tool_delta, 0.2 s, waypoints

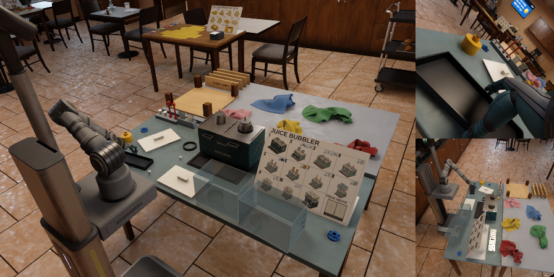R -497 981 1332, 0 100 0, 47 0 88, 81, tips 12 -10 103, 18 89 104, 3 90 105. Base. Camera 1005, -4 55 83, 100 7 0

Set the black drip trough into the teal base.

R500500500500500500494t500510501i500495501m500495500
